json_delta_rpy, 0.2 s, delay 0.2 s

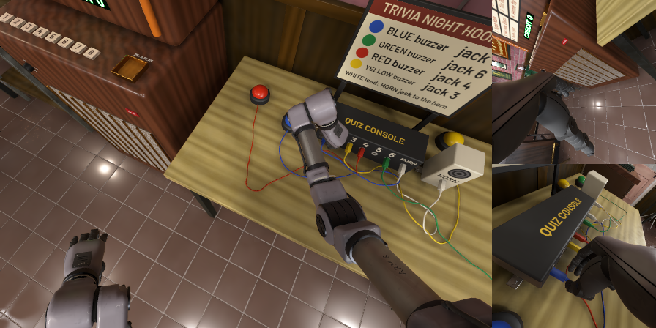R 558 -398 91, 25 3 -97, -60 -78 -18, 16, tips 14 31 123, 22 62 125, 5 62 125, -12 43 56, -28 41 51. L 330 377 132, 4 40 -92, -100 7 -2, 96, tips 15 12 123, 26 -105 124, 5 -106 125, -16 -106 122, -40 -102 103. Base. Camera 217 -14 819, 39 -9 -92, -24 -97 0

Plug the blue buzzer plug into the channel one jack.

{"right": {"position": {"x": -27.2, "y": 22.3, "z": 12.8}, "rotation": {"roll": 0.0, "pitch": -0.1, "yaw": 8.4}, "grip": 0.37, "index": {"index_x": -0.1, "index_y": 1.0, "index_z": -0.2}, "ring": {"ring_x": 0.2, "ring_y": -0.6, "ring_z": 2.3}, "little": {"little_x": 0.2, "little_y": -0.8, "little_z": 3.0}}}
